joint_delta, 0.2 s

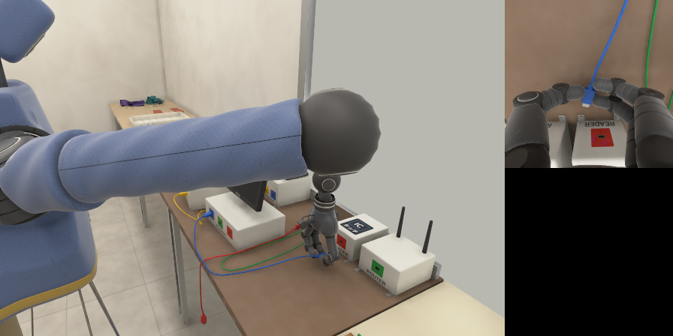R joints 110 45 -123 104 -68 8 65, 761 -327 32, 1 0 -100, 16 99 0, 10, tips 0 -17 158, 15 15 159, -15 16 160. Torso joints 636. Base. Camera 159 -929 658, 48 80 -37, 86 -52 0

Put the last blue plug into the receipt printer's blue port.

R548502511538465530521490t500507496i500495497m500494497 B500500500
